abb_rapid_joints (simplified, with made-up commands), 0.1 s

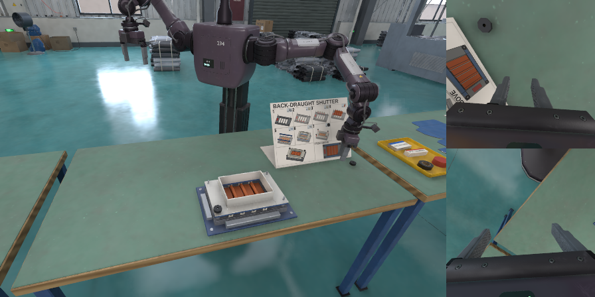R joints 5 136 22 126 -77 51 140, 343 -293 1213, 0 0 -100, 0 100 0, 110. L joints 78 125 -105 93 -65 6 -15, 115 649 895, 0 -1 -100, 96 29 0, 38. Torso joints 771. Base. Camera 1105 598 1449, -74 -41 -54, -50 87 3
T_ROB_R: MoveAbsJ [4.8,136.0,22.5,125.7,-76.9,51.4,139.8], v10, fine, tool0;
T_ROB_R: g_MoveTo 110.0;
T_ROB_L: MoveAbsJ [78.5,125.5,-105.2,93.4,-65.1,5.5,-15.2], v10, fine, tool0;
T_ROB_L: g_MoveTo 37.9;
Set_torso [770.6];
Set_base [0.0,0.0,0.0];

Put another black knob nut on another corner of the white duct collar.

T_ROB_R: MoveAbsJ [4.6,136.2,22.6,125.6,-76.8,51.5,139.8], v10, fine, tool0;
T_ROB_L: MoveAbsJ [77.1,126.5,-109.0,86.5,-61.4,9.5,-21.1], v400, fine, tool0;
Set_base [0.0,-0.1,0.0];
